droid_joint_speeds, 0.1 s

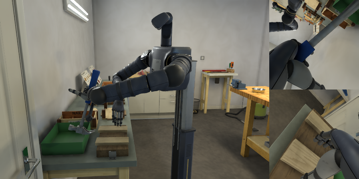R joints 47 42 -84 123 42 -51 6, 361 -28 64, 9 -2 -100, 25 97 0, 88, tips 15 -5 125, 22 99 125, 4 99 125, -12 99 121, -27 98 106. L joints 87 56 -103 78 2 59 -37, 619 180 327, 65 -75 13, 66 64 39, 67, tips 15 12 123, 15 -96 126, 6 -43 74, -9 -38 69, -21 -35 65. Torso joints 901. Base. Camera 680 1194 568, -32 -92 -22, -94 33 0

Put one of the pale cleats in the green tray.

[0.00, 0.00, 0.00, 0.00, 0.00, 0.00, 0.00, 0.08, 0.000, 0.000, 0.000, 0.000, 0.000, 0.000, 0.000, 0.000, 0.000, 0.000, 0.000, 0.000, 0.000, 0.000, 0.000, 0.14, 0.26, -0.11, -0.18, -0.15, 0.45, 0.56, 0.29, 0.000, 0.000, 0.000, 0.000, 0.000, 0.000, 0.000, 0.000, 0.000, 0.000, 0.000, 0.000, 0.000, 0.000, 0.000, 0.000, 0.000, 0.000, 0.00]
